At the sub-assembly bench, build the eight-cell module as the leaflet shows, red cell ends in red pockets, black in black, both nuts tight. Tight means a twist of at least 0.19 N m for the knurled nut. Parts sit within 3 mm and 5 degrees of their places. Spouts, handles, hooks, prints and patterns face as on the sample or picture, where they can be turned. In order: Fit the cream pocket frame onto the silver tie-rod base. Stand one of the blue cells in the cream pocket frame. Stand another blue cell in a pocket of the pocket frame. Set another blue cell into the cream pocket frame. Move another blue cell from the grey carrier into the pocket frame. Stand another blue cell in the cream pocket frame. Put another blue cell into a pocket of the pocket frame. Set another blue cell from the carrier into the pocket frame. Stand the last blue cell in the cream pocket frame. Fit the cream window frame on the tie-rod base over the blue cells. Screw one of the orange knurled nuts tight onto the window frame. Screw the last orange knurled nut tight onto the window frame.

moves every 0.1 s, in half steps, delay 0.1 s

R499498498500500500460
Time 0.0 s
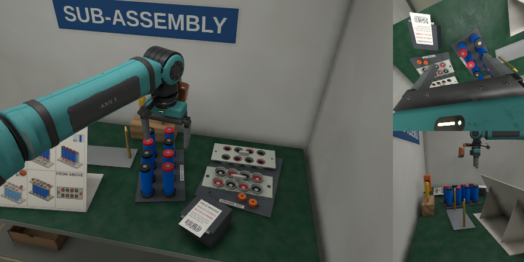C536 R481634424500600499404500529110

R514506504500500500460
R541520514500498500460
R570538527500498500469
R594552536498496501500
R606560538
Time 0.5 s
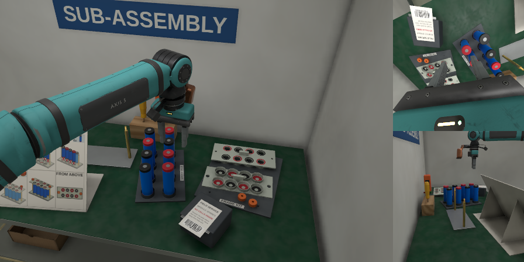C536 R488637427500600499404500528056

R610560539498496501500
R613560540
R611560541500496500500
R611560541499496498500
R611562541497496499500
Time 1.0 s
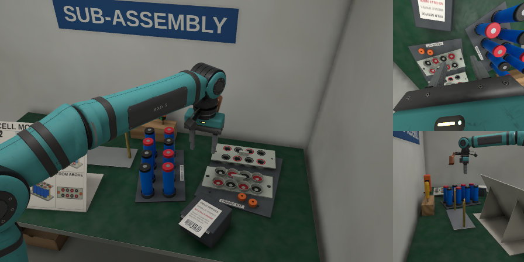C536 R510650435499600498403500526056

R611562541497496499500
R608568539498496501500
R604572539500496500500
R596578535500496500500
R579582528499496498500
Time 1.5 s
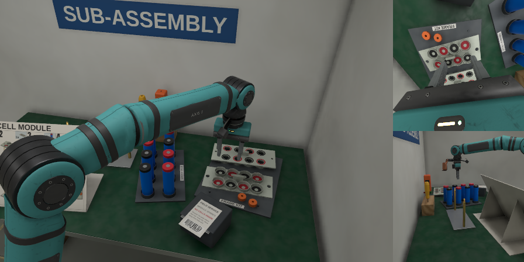C536 R532664444499600497403499523056

R556580521499496498500
R531564511
R514536504
R504514501
R500500500500500500500
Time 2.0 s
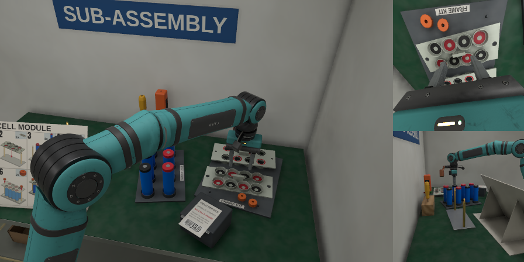C536 R542677447499600496402500521056

hold
hold
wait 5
R497494497
R495494497
hold
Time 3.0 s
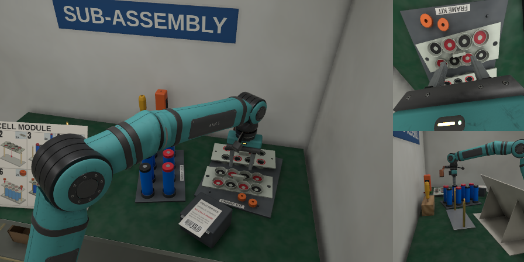C536 R542678447499600496402500521056

hold
R497496499
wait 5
R497516497
R494536496
R494556496
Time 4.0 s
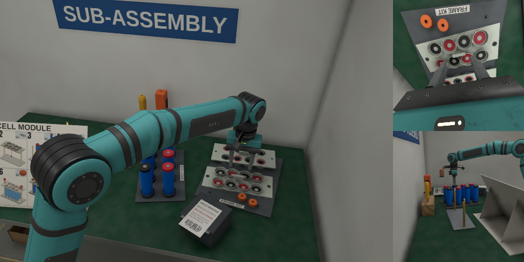C536 R542678447499600496402500521056

R495562497
R497556499
R497544499
R497526499
hold
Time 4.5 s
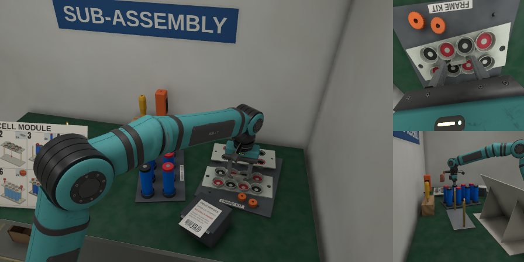C536 R542689447499600496402500521056

R497502499
R497498499500500500460
R499498498500500500460
R499498498500500500460
R499498498499500498490
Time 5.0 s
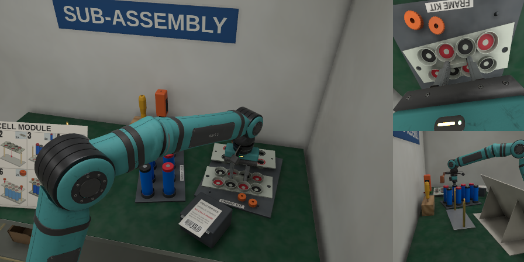C536 R541691447499600496402500521037

R497498499499500498490
R497498499499500498490
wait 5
R497470499
R496440499
R484402503500498500500
R468378505
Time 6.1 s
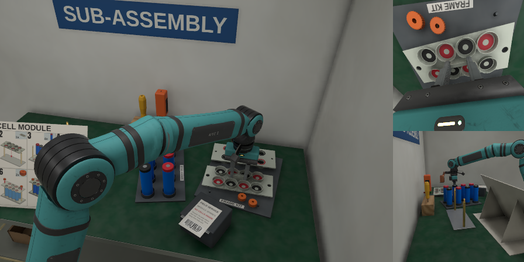C536 R542688447499600496402500521037

R446372510500496500500
R425374515
R405388519500496500500
R392400524
R380416526
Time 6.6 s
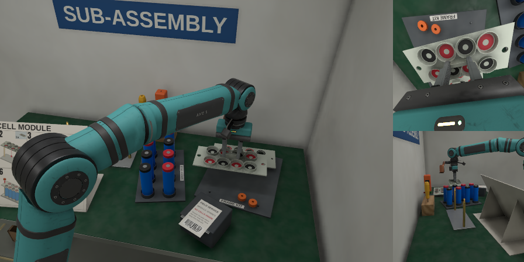C536 R531665449500600496402500520037

R374428528500496500500
R367442532
R364454533
R360466537501498502500
R358472535501498502500
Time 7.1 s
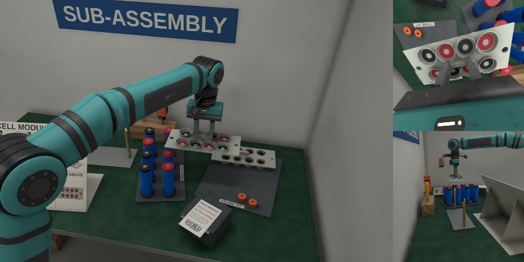C536 R507651455500600495402501517037

R358476537501496502500
R358476537
R358476537
R358476537500498500500
R358474537500496500500
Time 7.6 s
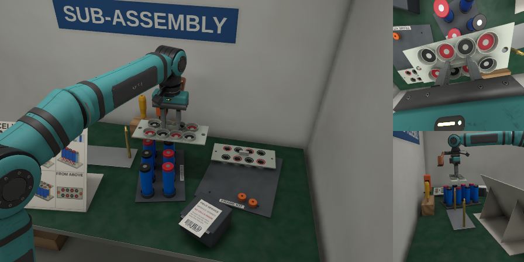C536 R479647463500600495401500516037

R358476537
R358478537501496502500
R358480537
R358482537501496502500
R362486536
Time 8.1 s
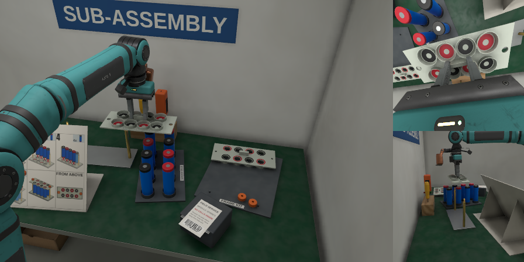C536 R450642470500600495401501513037

R376492531
R395496527501498502500
R430498517
hold
hold
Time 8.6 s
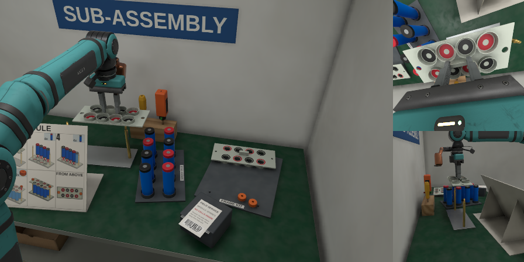C536 R427641477500600495401500512037

hold
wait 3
R503498497
hold
hold
hold
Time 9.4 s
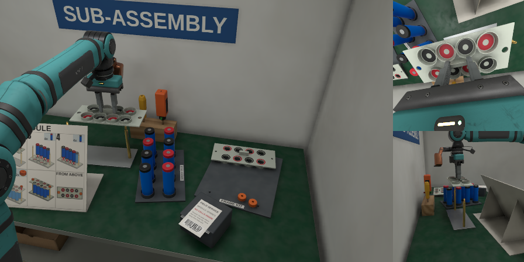C536 R425641477499600495401500511037

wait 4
R470506506
R441518514
R414540521502498499500
R410558522
R436566515
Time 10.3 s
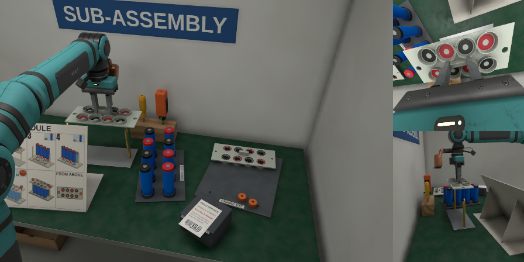C536 R419644479500600495401500511037

R465562508
R488540502
R497520499
hold
hold
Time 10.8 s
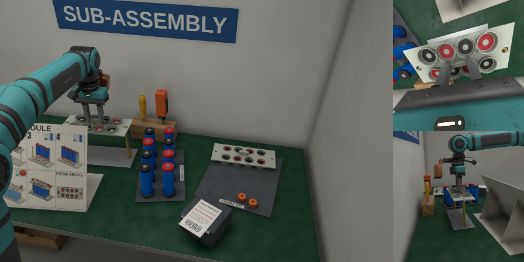C536 R410655481500600496401500511037

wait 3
R501496497
hold
hold
R501504497
R500510500
R500512500
R499510498
R501508497
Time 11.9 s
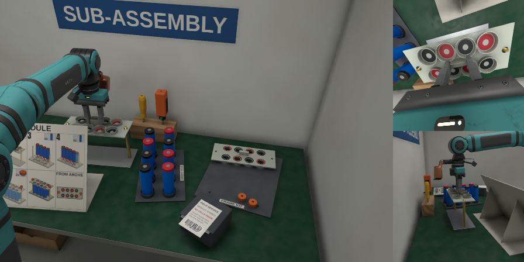C536 R410657481500600496401500511037

R501506496
R501506497
R501504497499500498500
hold
hold
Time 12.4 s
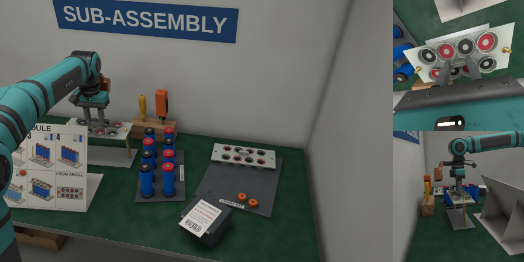C536 R410659481499600496401500510037

R501496497
hold
R501510497
R501534497
R501560497
R501578497
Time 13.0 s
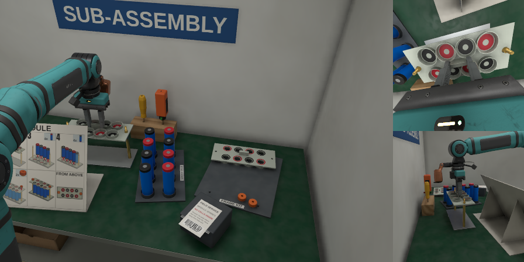C536 R410662481499600496401500510037

R499586498
R499588498
R499586498
R501586497
R501578497
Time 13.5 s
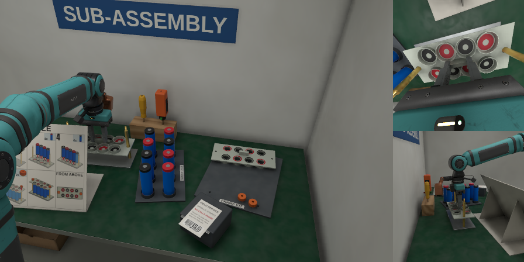C536 R410680481499600496401500510037

R501566497
R501544497
hold
R501506497
hold
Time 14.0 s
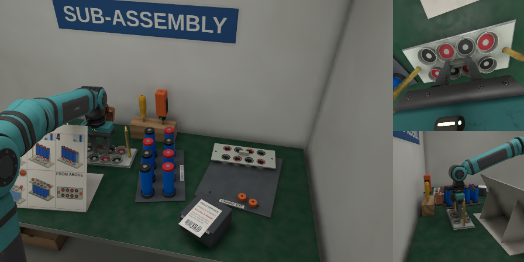C536 R410691481499600496401500510037

hold
R499498498500500500515
hold
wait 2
R502480499
R502448499504500501500
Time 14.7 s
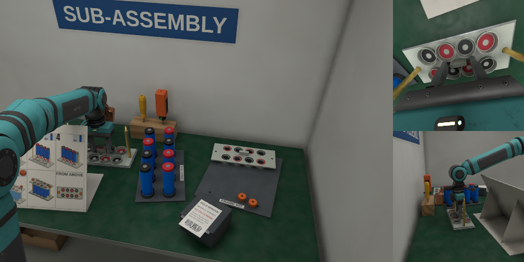C536 R410691481500600496401500510052

R508410499508502499500
R516382497515506499500
R530368494516508499500
R543364490520510497500
R559372482520510497500
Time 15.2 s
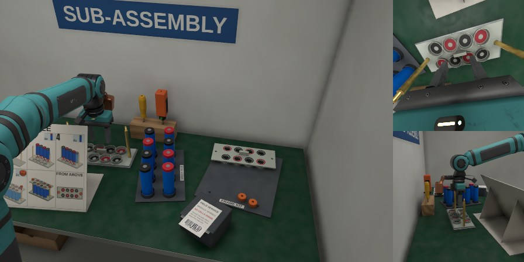C536 R412675481500600502401500512052

R576382474521510495500
R595402468521510495500
R610424463521510495500
R621448459521510495500
R630470454521510495500
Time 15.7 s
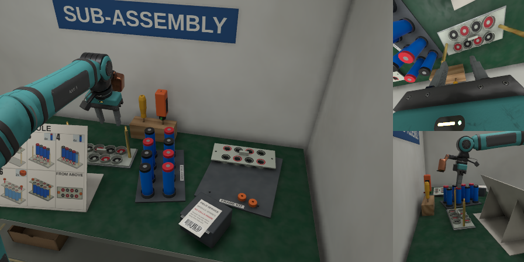C536 R428653477503599516402500519052

R633490455521510493500
R633510455519510494500
R614534462515508495500
R587552471511506496500
R554554480
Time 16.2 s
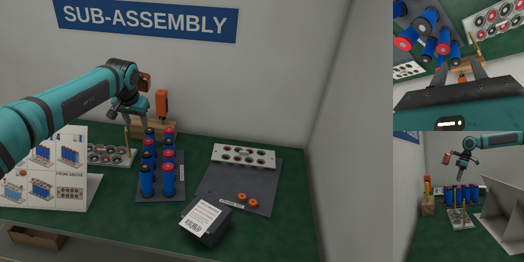C536 R453651468507595529403499526052

R528538489
R511516494499500498500
hold
hold
hold
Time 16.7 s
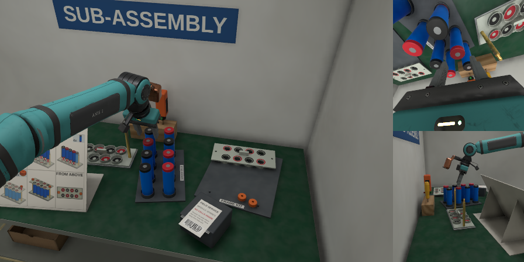C536 R461658466508595531404500527052

hold
hold
R497498499
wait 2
R497526499
R497554499
R498572501
R500568500
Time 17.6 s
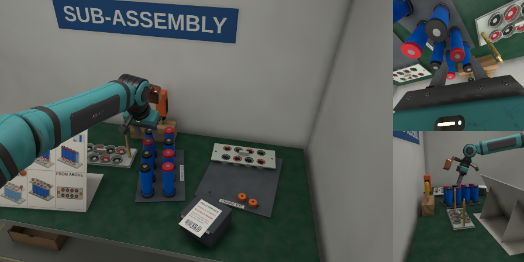C536 R460662466509595531404500527052

R499544498
hold
hold
R499498498502500499460
R499498498500500500460
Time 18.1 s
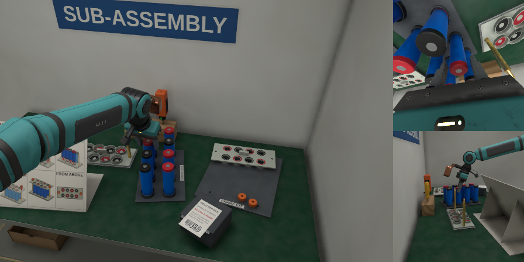C536 R460671466509595531404500527052

R499498498500500500460
R499498498500500500490
R499498498500500500490
R499498498500500500490
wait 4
R497470499
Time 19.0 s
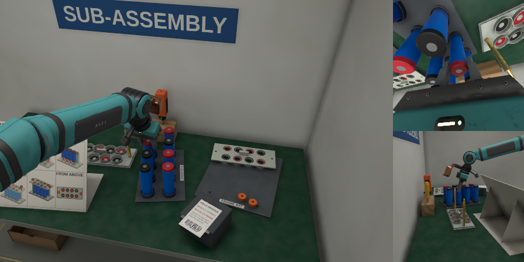C536 R460671466509594532404500527037

R491442499
R465414501
R433404502
R399414507
R377432512
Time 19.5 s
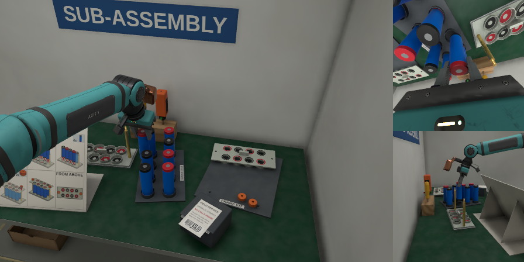C536 R454659467509595531404500527037

R366450522
R361466532
R363478544
R364486554
R367494564
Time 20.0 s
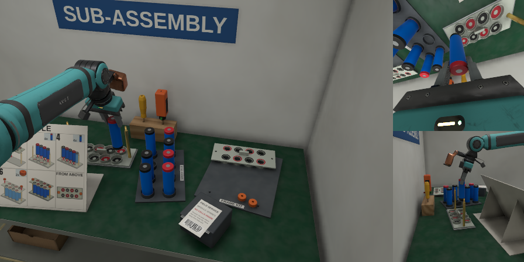C536 R428651472509595531404501527037

R371504569
R374514570
R381528568
R399540557
R422548545
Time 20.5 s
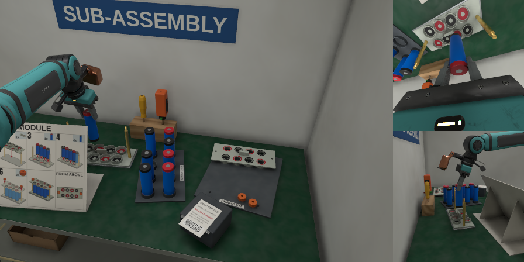C536 R403653486509595531404500527037

R454538526
R479522511
hold
hold
hold
hold
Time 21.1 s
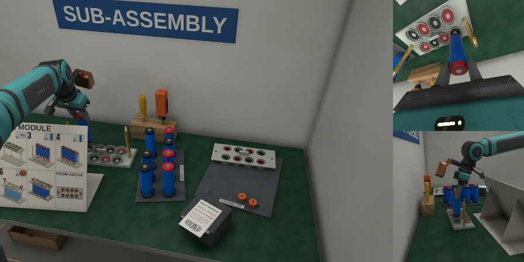C536 R395660491509594532404500527037

hold
hold
R503496497
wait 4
R500514500
R498532501
R498544501
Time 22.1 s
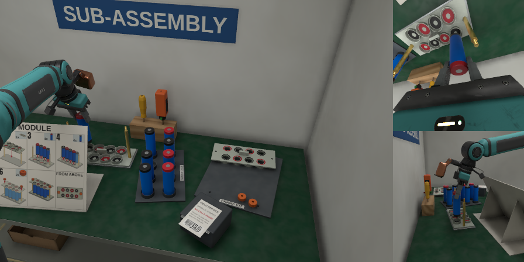C536 R395660491509594532404500527037

R499542498
R499532498
R501524497
R501516497
hold
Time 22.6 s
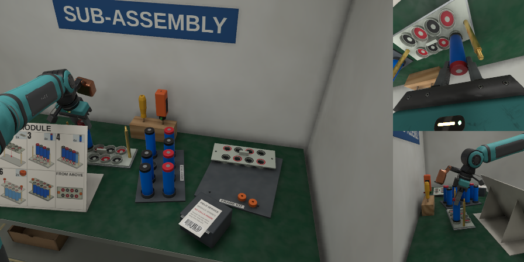C536 R394668491509594532404500527037

hold
hold
hold
R499498498500500500510
hold
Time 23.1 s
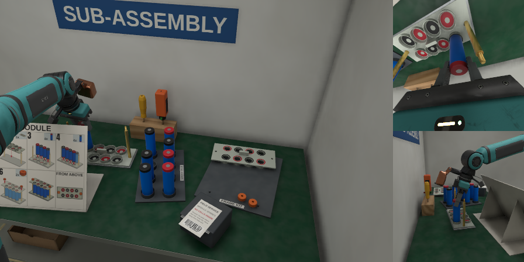C536 R395670491509594532404500527037

hold
hold
R501492497
R506462498500502500500
R514430497500502500507
R542408494500504500500
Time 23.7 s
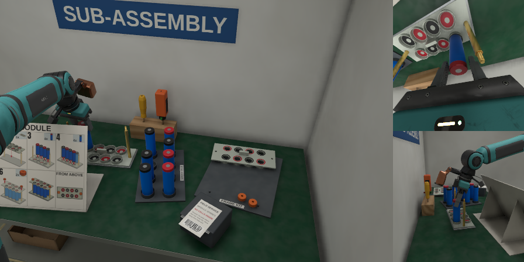C536 R395669491509594532404500527047

R577406491500506500500
R610422488500508500500
R630440486500508500500
R640458484500508500500
R647470484500508500500
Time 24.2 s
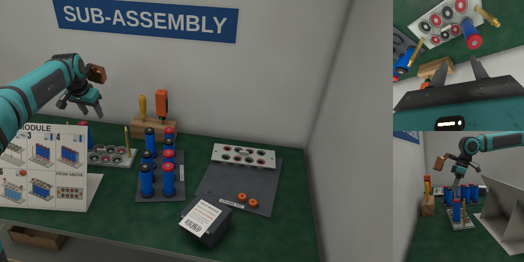C536 R409653490510595531405500531054

R649478484500508500500
R649482485500508500500
R647486486499508498500
R647490486501508497500
R647496486501508497500
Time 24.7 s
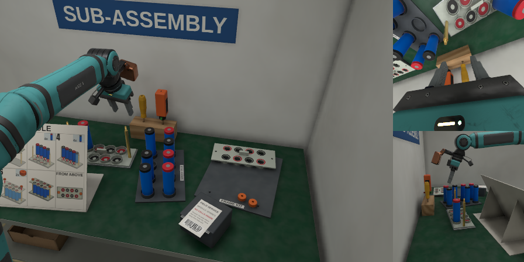C536 R439648487511595530407499536054

R647502484501510497500
R645516485499510498500
R637530486499508498500
R610548488
R580558492
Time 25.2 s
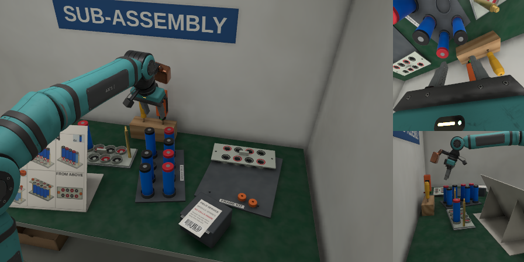C536 R468650485513595530409500541054

R542546494
R520526495
hold
hold
hold
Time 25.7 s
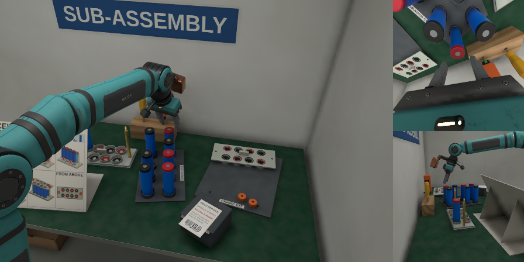C536 R478658484514595530409500542054

hold
hold
R496498499
hold
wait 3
R497526499
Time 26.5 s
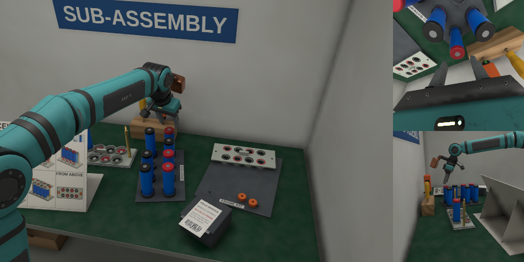C536 R478658484514595529409500542054

R497554499
R497572499
R497568499
R497544499
hold
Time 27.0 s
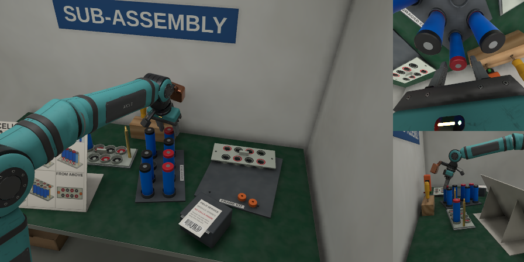C536 R478669484514595529409500542054

R499506498
R499500498500502500460
R499498498500502500460
R499498498500500500460
R497496499500500500490
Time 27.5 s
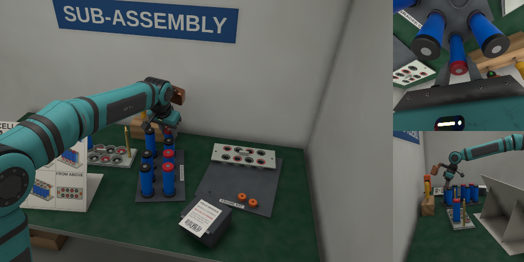C536 R478671484514595529410500543037

R499496498500500500490
R499496498500500500490
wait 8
R497470499
R494442502
R479414520500496500500
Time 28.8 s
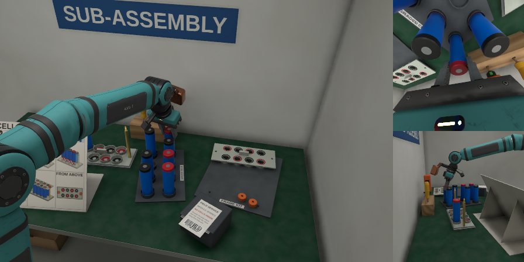C536 R478670484514595529409500542037

R461402541500492500500
R434410562500490500500
R411426568502490499500
R390444554502490499500
R374460534502490499500
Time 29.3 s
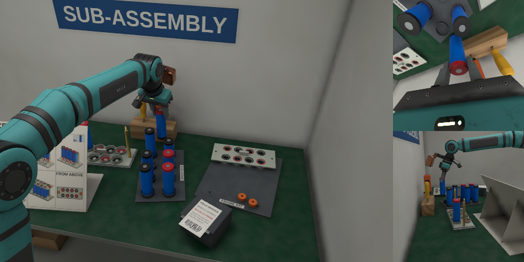C536 R468653494512595530407500538037

R365472507500488500500
R361482490500490500500
R361492475501490502500
R362502466501490502500
R366516465501488502500
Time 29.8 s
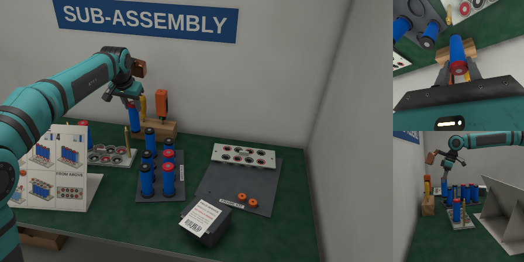C536 R441649495511595531405500531037

R372528465500488500500
R395544470500490500500
R421552478500492500500
R455542486
hold
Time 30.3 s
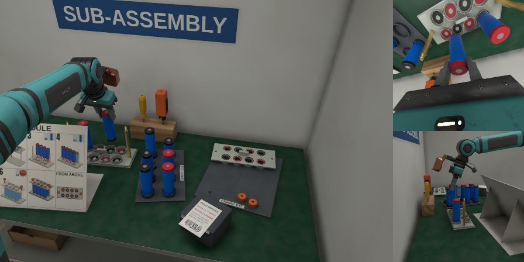C536 R419657489509594532403501524037

hold
R499496496
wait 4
R501496497
hold
hold
R501516497
R499536498501498502500
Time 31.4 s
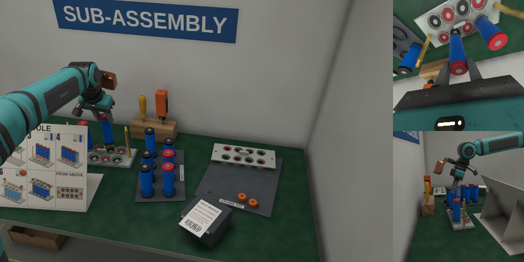C536 R417659489508595532403500524037

R499546498
R499542498
R501532496
R501526496
hold
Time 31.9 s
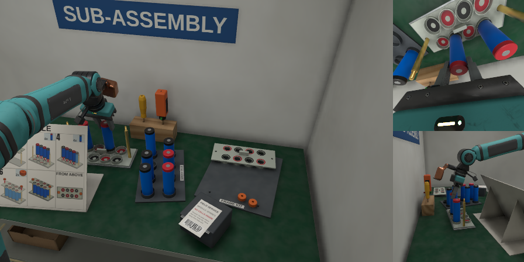C536 R417668489507595532403499523037

hold
R499498498
hold
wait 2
R501498497500500500510
hold
